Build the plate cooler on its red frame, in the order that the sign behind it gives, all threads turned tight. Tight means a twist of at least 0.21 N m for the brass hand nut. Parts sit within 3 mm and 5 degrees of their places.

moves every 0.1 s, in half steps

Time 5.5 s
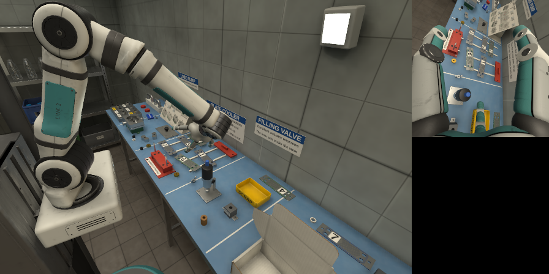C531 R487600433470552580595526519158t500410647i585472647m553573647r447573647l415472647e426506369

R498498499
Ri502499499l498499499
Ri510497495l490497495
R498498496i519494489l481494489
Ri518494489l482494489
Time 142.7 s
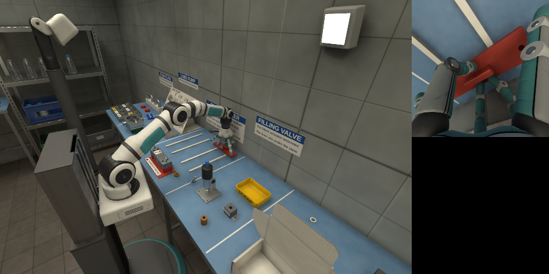C531 R531688537500600500583500555032t500476647i609465633m514520647r486519647l387463629e462596468

Rt500505500m497495500r503495500
Rt500505500
Rt500505500m497495500r503495500
Rt500505500i504498496m497495500r504495500
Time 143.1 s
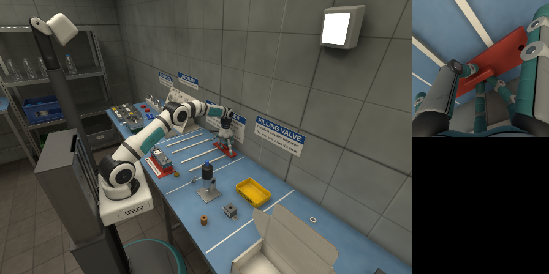C531 R531688537500600500583500555022t500481647i609465633m511515647r489515647l387463629e462596467

Rt500505500m497495500r504496500
Rt500505500m496495500r504495500
R500498497499500502500t500501499m497497499r501499499
Rt500511493i502500499m494491494r506491494l502501502
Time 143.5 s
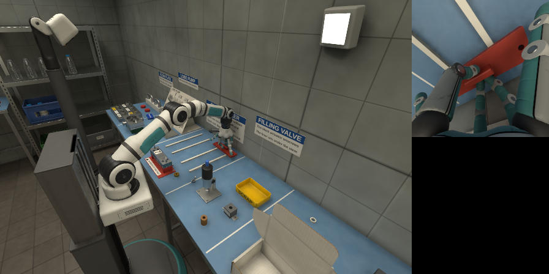C531 R531688537500600500583500555014t500485648i610464632m508512648r492512648l387463629e462596468

Rt500522484i499501501m489484486r512483486l506502505
Rt500529478i495502504m485478481r515478481
Ri494502505m486479482r514479482l506502505
Rt500527480i494502505m487479483r513479483l506502505
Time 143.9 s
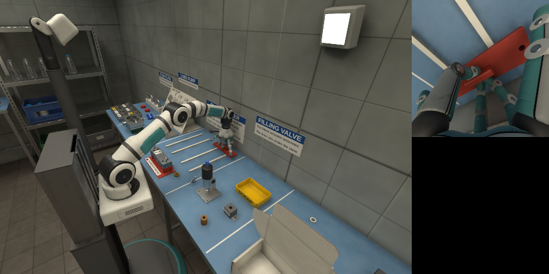C531 R531689537499600500583501555009t500487645i607466635m506510646r494510646l393465634e462597468

R497492497i494502505l506502505
R497486497i494502504m488479483l506502504
R500476497i495502504l506502504
R500464497i497501502r512478483l506502504
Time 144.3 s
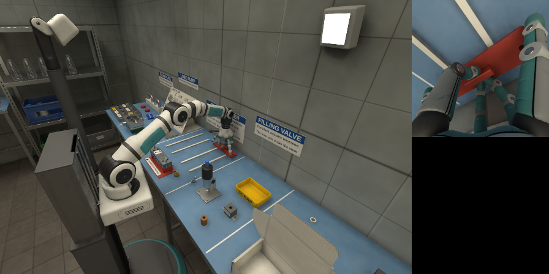C531 R531688537499600499583501555009t500487645i600468640m506510646r494511646l400467639e462596468

R500446497i496501502l507502504
R498430499i499500500l507502504
R500420497
R500424497m489478483r511478483l504502502
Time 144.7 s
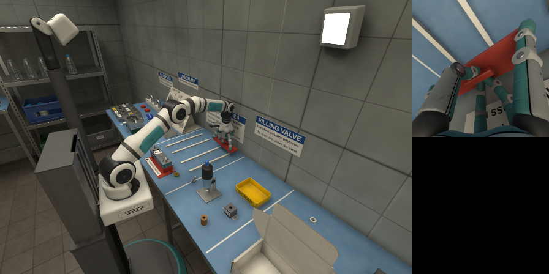C531 R531676537499600500583501555009t500487645i594470644m506510646r494510646l407470644e461592466

R498450496
hold
hold
hold
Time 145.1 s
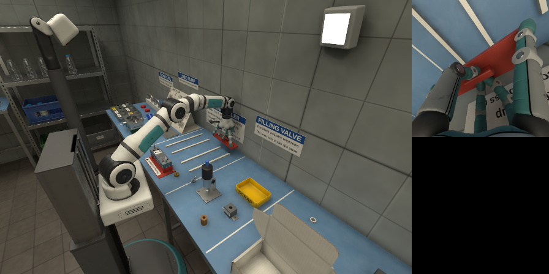C531 R531671537499600500583501555009t500487645i594470644m507510646r494510646l410471645e460591466

R494472492505500494500
R488456487512500489500
R476448479516500485500r510477483l501500500
R468456473518500482500
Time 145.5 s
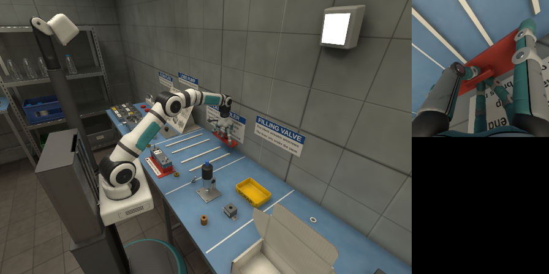C531 R529665535506600507583491555009t500487645i594470644m507510646r494510646l410471645e454579460

R464458469521500479500
R461460466524500475500m490478483
R454462461528498474500
R450464457530498471500
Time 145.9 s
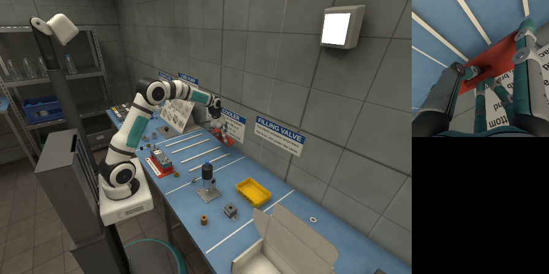C531 R521659529524594524579467552009t500486646i594470644m506510646r493510645l411471645e440561446

R447464454529500472500
R447466454526500475500t500528479m491478483r509478483
R457472464518500482500
R473480477512500489500
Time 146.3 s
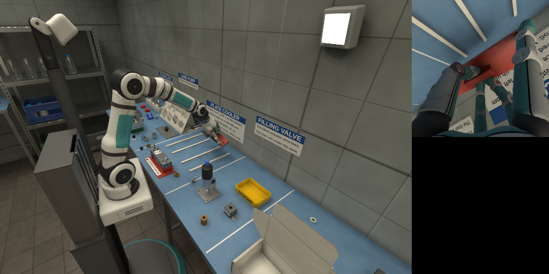C531 R511653520540582541571445544009t500486646i594469644m506510645r493509645l411471645e425550432

R488486490
R497490495501500498500
hold
R498492496m492477484r509478484
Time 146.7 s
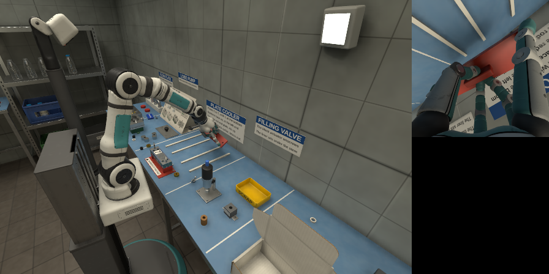C531 R510653520541581542570442542009t500486646i594469644m506510645r493509645l411471645e423550430

hold
B495502500
B484507500
R494490495501500498500 B471513500
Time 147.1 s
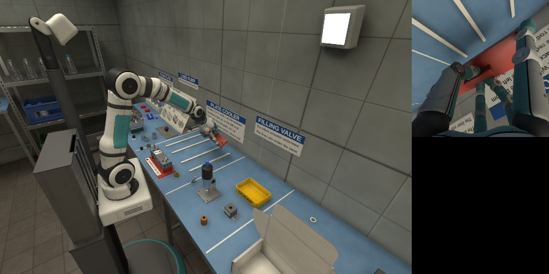C531 R509653520541581542570443542009t500486646i594469644m507510646r493509645l411471645e420549430

B460518500
R493488496m493477484r508478484 B452522500
B447524500
B444525499
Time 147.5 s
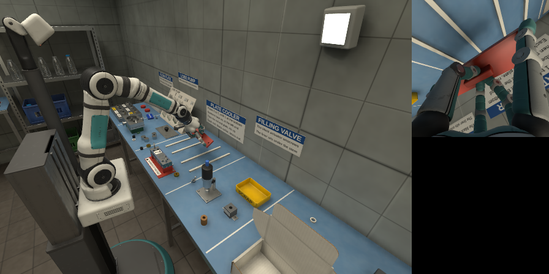C531 R485652519541581543570442542009t500486646i594469644m507510646r493509645l411471645e398549429

B444525499
B447524500
B453521500
Rr507478485 B461517500
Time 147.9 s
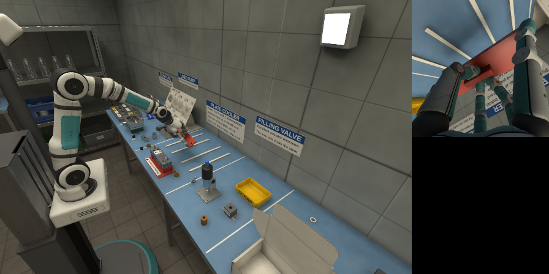C531 R463652518541581542570442542009t500486646i594469644m507509646r493509645l411471645e374549428

B472513500
B484508500
hold
hold
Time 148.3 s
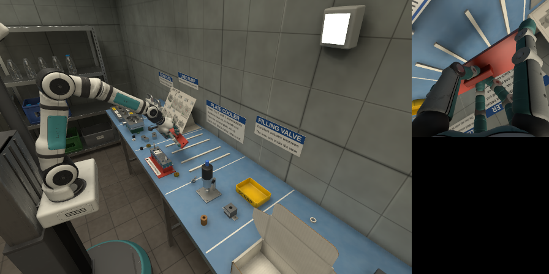C531 R451652518541581542570442542009t500486646i594469644m507509646r493509645l411471645e365549428

Rm494477484
hold
hold
hold
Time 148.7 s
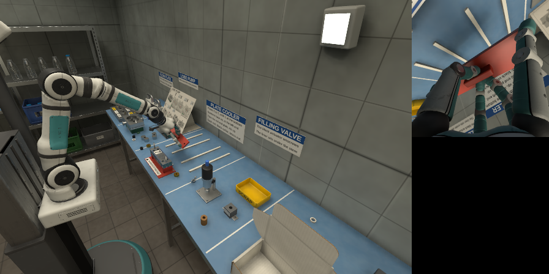C531 R452653518541581542570442542009t500486646i594469644m507509646r493509645l411471645e365549428

hold
hold
R483492486496500505500
R467490474489500509500t500529478m495477484r506478485
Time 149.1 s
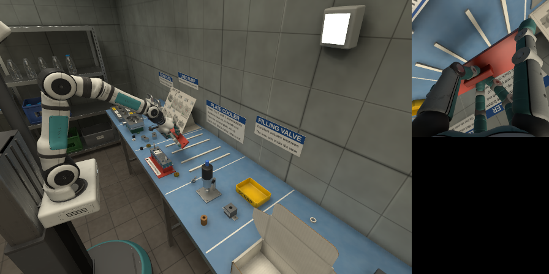C531 R452653518541581542570443542009t500486646i594469644m507509646r493509645l411471645e364549428

R447488460477500517500
R437486451467500527500
R432490450460500534500
R435496453457500535500
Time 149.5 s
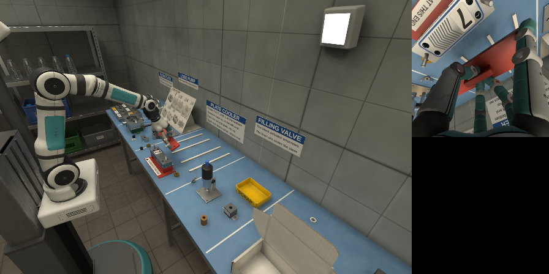C531 R438652508524595522579468553009t500486646i594469644m507509646r493509645l411471645e361548426

R443508459461502530500
R455520467468502525500
R474524481477500517500m496477485r505478486
R489520491488500511500
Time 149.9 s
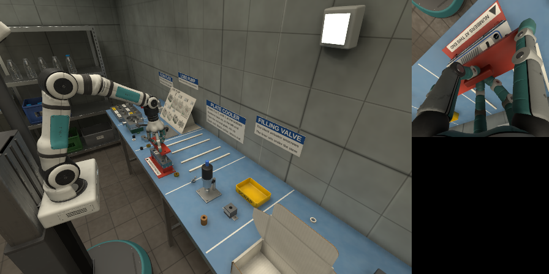C531 R428657501506600499582496557009t500486646i594469644m507509646r493509646l411471645e365550431

R498508496
hold
R498492496
R498492496498500499500
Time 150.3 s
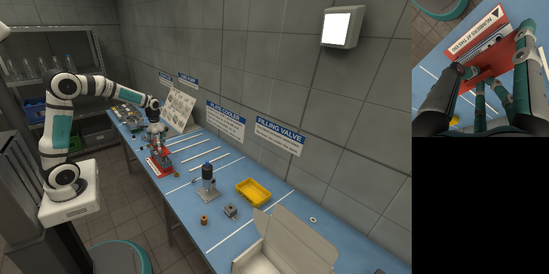C531 R428659500504600497583498556009t500486646i594469644m507509646r493509646l411471645e366551432

hold
R498492499
hold
hold
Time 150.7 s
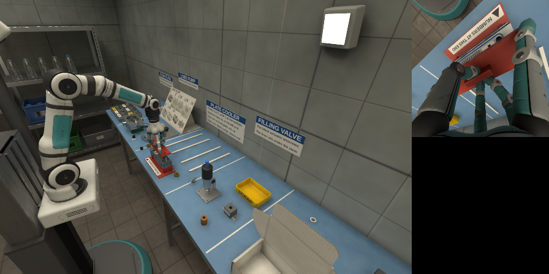C531 R428659501505600496583498556009t500486646i594469644m507509646r493509646l411471645e366551433

R501492498500500503500
R503492500498498506500
R503496500
R500496497m497477486r504477486
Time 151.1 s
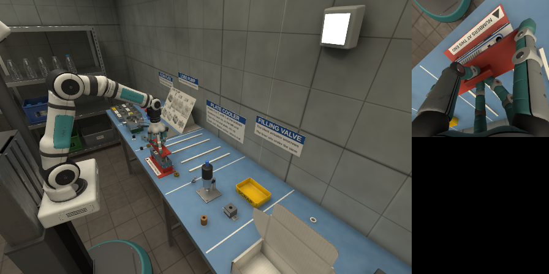C531 R429660501502600495582501557009t500486646i594469644m507509646r493509646l411471645e368552434

R498494496
hold
R498492499
hold
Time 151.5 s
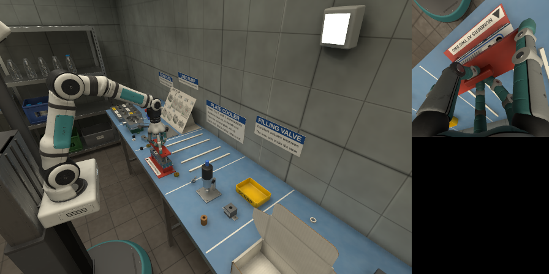C531 R428660501502600495582501557009t500486646i594469644m507509646r493509646l411471645e368552434

hold
hold
R500494497
R500496497501500498500
R498498496
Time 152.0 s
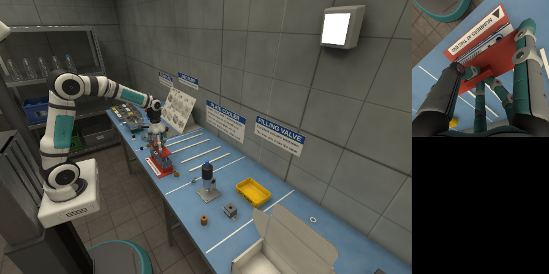C531 R429661501502600496582501557009t500486646i594469644m507509646r493509646l411471645e368552434

R498500496
R498504499
R498510499
R498518499m498477486r503477486
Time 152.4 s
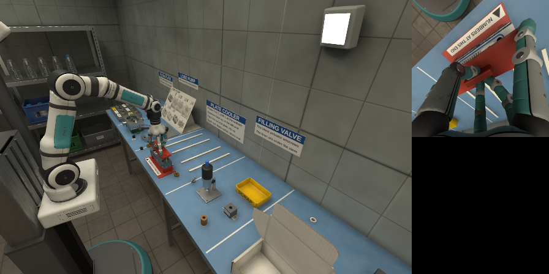C531 R429663501503600496582500557009t500486646i594469644m507509646r493509646l411471645e369552435

R498524499
R498526499
R498526499
R498518499
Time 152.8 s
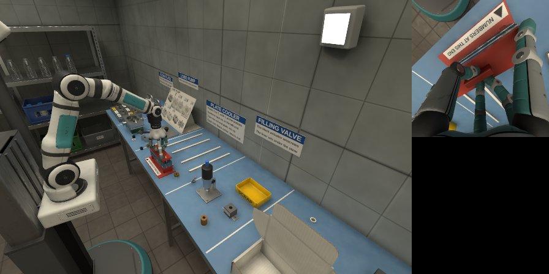C531 R429670501503600496582500557009t500486646i594469644m507509646r493509646l411471645e371554437

R498514499t500523484i504499497m495484490r506484490
R498506499t500508495i502499499m499494497r501494497
Rt500499500i501500500m501500500r500501500
Rm501501500
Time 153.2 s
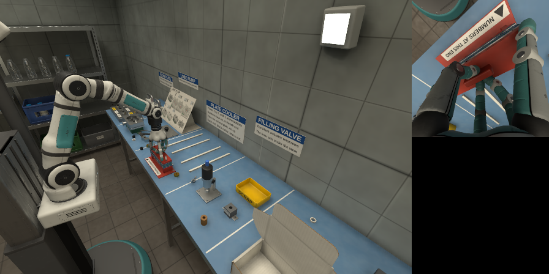C531 R429672501503600496582500557011t500484646i595469643m507510646r493510646l411471645e371554438

Rr499501500
Rt500500499m501501500
Rt500498500i504498497m504504500r497504500l494498497
Rt500493500i509497494m506508500r494508500l489497494
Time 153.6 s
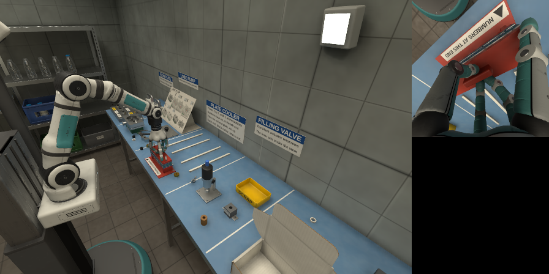C531 R429672501503600496582500557016t500482646i596469642m509512646r491512646l408470643e371554438

Rt500488500i513496491m509512500r493509500l484495491
Rt500487500i512496490m506508501l485495490
Rt500489500i509497493m504506501l489496492
Ri507498494l493497494
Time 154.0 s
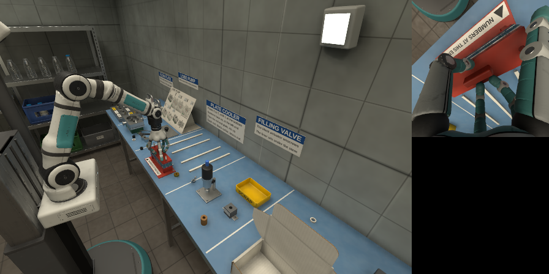C531 R428672501503600496582500557037t500470646i607466635m515520645r485520646l393465634e371554438

Rt500502500i506498494m501502501l495498495
Rt500503500m501501501l497499497
hold
Rt500499500m501502501
Rt500504498i502499498m498498499r503497498l499500499
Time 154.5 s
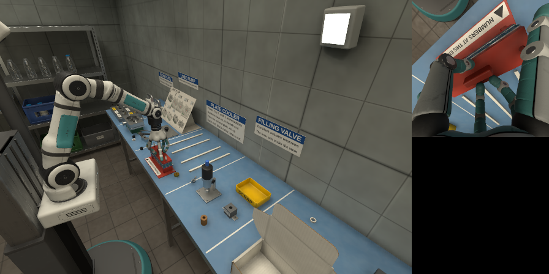C531 R428672501503600496582500557038t500470646i609465633m515520645r485521646l390464632e371554438

Ri502499498r503496498
Rt500505498i501500499m498497499r503496498l501500501
Rt500504499i500500499m498497499r502497499l501500501
Rt500504499i500500499r502497499
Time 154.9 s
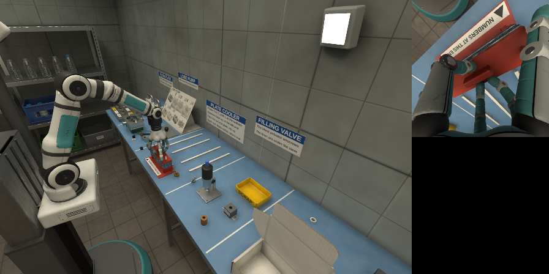C531 R428673501503600496582500557029t500475644i607465635m513518644r488517644l392465633e371554438

Rt500504499i501500499m498497499l501501501
Rt500495503i508497493m503504502r496505502l495499496
Rt500495503r496505502
Rt500501500i506498495m499499500r501500500l497499497
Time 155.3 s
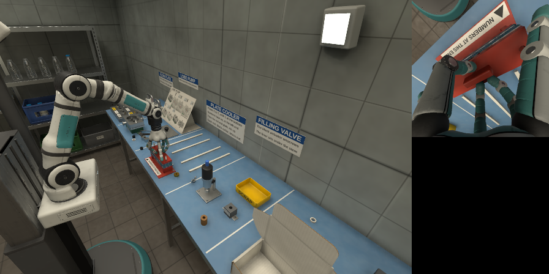C531 R428672501503600496582500557032t500474645i609464632m513518645r486518645l390464632e371554438

Rt500510495i499501501m495493496r506493496l502501502
Rt500511495i493502506l506502505
R500492497t500496503i502499498m503505503r496505503l496499496
R500468497m506508504r494508504l496498496
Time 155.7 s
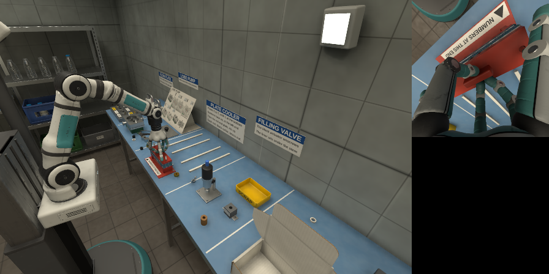C531 R428672501503600496582500557018t500482642i608465634m510513643r490514643l393466635e371554438

R500440497l494498495
R500426497
R498430499
R498456499
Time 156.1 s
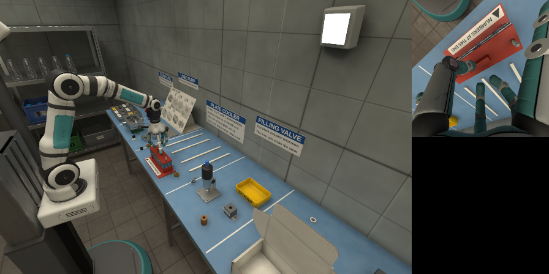C531 R428659501503600496582500557036t500474647i613463629m515521646r485521646l388464630e367551433

hold
R500498497
hold
hold
Rt500491503i496501503m505507503r495507503l502501502
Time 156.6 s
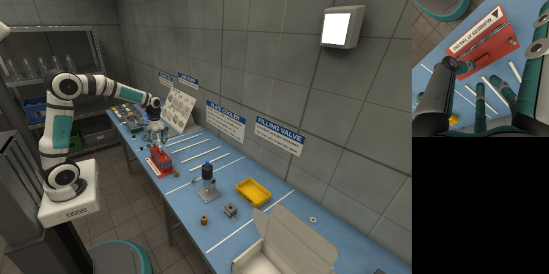C531 R428657501503600496582500557037t500474647i613463629m516521646r485521646l388464630e367551433

Rt500471506i488504509m517524506r482524506l511503508
Rt500454503i479507514m530541503r470541503l520506513
Rt500449497i478507513m532544497r468543497l523507513
Rt500465495i483506509r477531494l516505509
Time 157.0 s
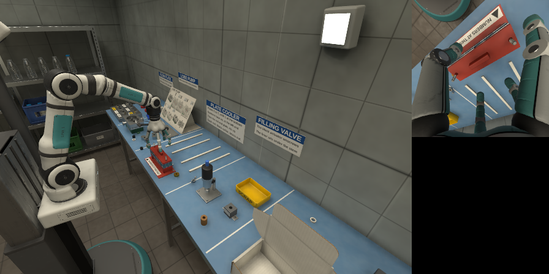C531 R428657501503600496582500557124t500430651i595469642m541557652r459557652l406469642e367551433

Rt500479495i491503505
hold
hold
R488488508501496498500t500503500i498501500m500500499r501500500l502501500
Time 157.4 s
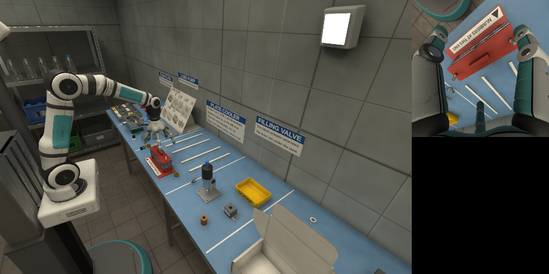C531 R428657501503600496582500557158t500409647i586472647m552572647r447572647l414472647e367551433

R472480523505492497500t500512500i495502500m497497500r503497500l505502500
R449478551511486493500t500513500i493503500m495494500r505494500l508503500
R429484571515480492500t500510500i491503500m494492500r506492500l509503500
R421490580519474490500t500506500i490503500m494491500r506491500l510503500
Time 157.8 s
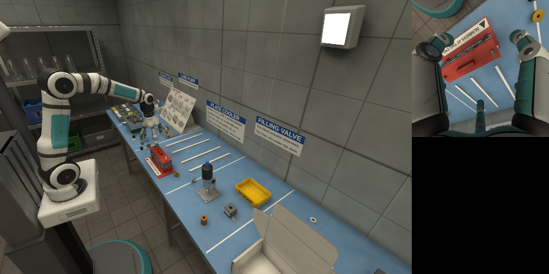C531 R419653512507600503576493565144t500423647i578475647m547566647r452566647l422475647e362550432

R420498579522470490500t500505500i490503500m494491500r506491500l510503500
R420504579525468490500i490503500m494491500r506491500l510503500
R422510578525468490500t500504500i490503500m494491500r506491500l510503500
R422520578523468491500t500505500i490503500m493491500r506491500l510503500
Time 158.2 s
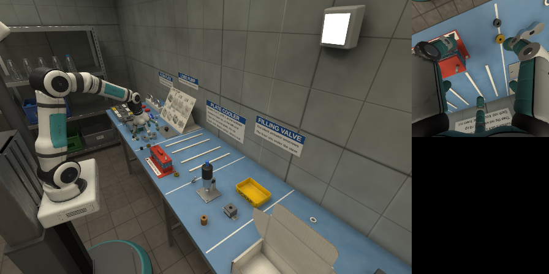C531 R402654530513597521558475578123t500428647i566479647m540555647r460556647l434479647e357549432

R425530575523470491500t500507500i490503500m493491500r506491500l510503500
R440544561521476494500t500508500i489503500m493491500r507491500l510503500
R454552545517484496500t500508500i489503500m493490500r507491500l510503500
R475546523511490499500t500508500i489504500m493490500r507491500l511504500
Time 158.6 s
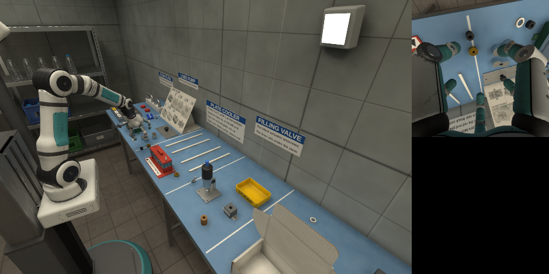C531 R389663544513592537542461582100t500437647i554482647m532545647r467545647l446482647e356551438

R491532508506494500500t500508500i489504500m493490500r507491500l511504500
R500514500t500508500i489504500m493490500r507490500l511504500
R500504497t500509500i489504500m493490500r507490500l511504500
Rt500510500i489504500m493490500r507490500l512504500
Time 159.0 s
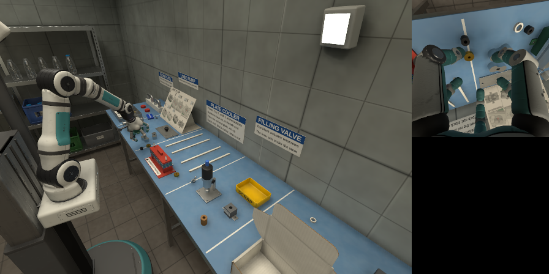C531 R387668546512591539540459582075t500447647i541487647m524533647r475534647l458487647e356552441

Rt500511500i489504500m493490500r507490500l512504500
Rt500511499i488504499m497495499r507491499l512504499
Rt500511499i494502499m496495499r504495499l506502499
R500498497501500498500t500511500i494502500r503496500l506502500
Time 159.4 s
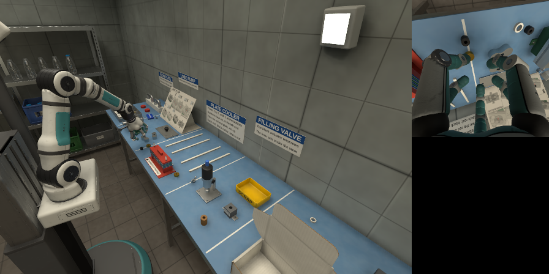C531 R387668546512591539540459582051t500460647i529491647m518525646r483524647l471491647e356552441

Rt500512500m498497500l503501500
Rt500502499i495501498m498497499r503496498l505502498
Rt500510495i483505492m489485493r510485492l517505492
Rt500502500i500499500m500500501r499500500l500499500
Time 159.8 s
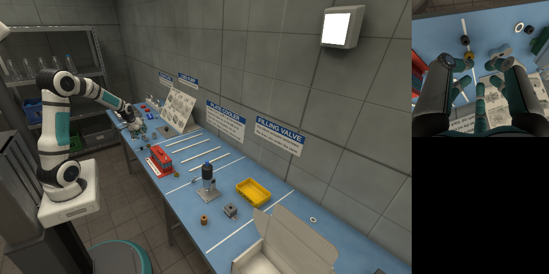C531 R387668546512591540539459582040t500469646i525492646m516521646r485521646l475492646e356552441

Rt500503500i497501499m498498499r502497499l503501499
R498508493493500502500t500510496i489504494m494491494r507491494l511504494
R493524486481500507500t500498501i505499502m503504502r497505502l495499502
R492538488467500511500t500498501i505499502m503503502r497504502l495499502
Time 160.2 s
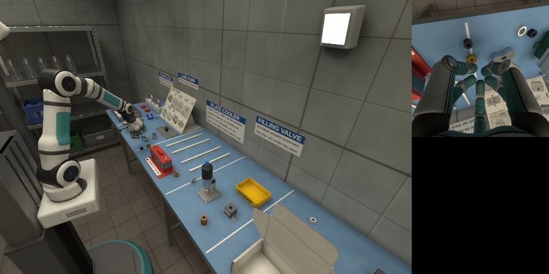C531 R387670544510594534540465585019t500478643i514495641m509512642r491512641l486496641e357553443

R494544495457500513500t500495504i511496505m507509505r493510505l488496505
R497546497457500513500
R497546497464500511500
R498546496477500509500
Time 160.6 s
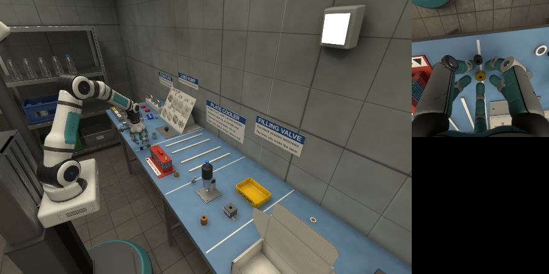C531 R386681543501600504542495591037t500473647i525492646m516521646r485521646l475492646e361561458

R498546496
R500542494m500501500
R500536497
R498528499
